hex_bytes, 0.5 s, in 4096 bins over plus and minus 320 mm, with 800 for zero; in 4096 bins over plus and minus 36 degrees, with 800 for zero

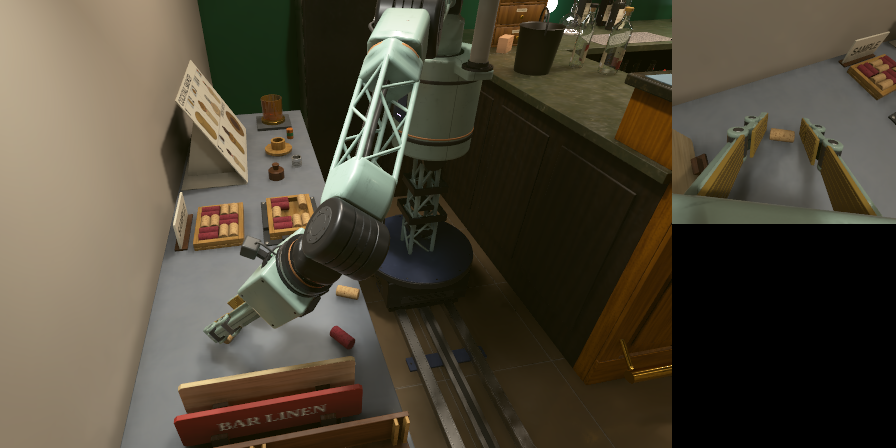R -199 574 519, -62 73 28, 40 -1 91, 60. Base. Camera 625, -1 58 81, 100 1 0

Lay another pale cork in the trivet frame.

7E880381B806805817C6E800800800
